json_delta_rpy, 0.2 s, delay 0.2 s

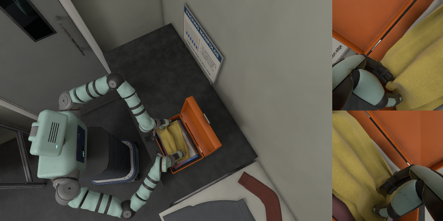R 623 -99 63, 2 1 -100, 92 40 2, 31, tips 13 17 105, 18 61 105, 3 60 105. L 569 93 64, 0 0 -100, -93 -36 0, 30, tips 13 -18 104, 18 -60 105, 4 -61 105. Base. Camera 627 -246 1319, -3 33 -94, 99 -10 -7

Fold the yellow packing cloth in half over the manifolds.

{"right": {"position": {"x": -1.0, "y": -0.2, "z": 9.3}, "grip": 0.38}, "left": {"position": {"x": -0.5, "y": -0.2, "z": 7.9}}}
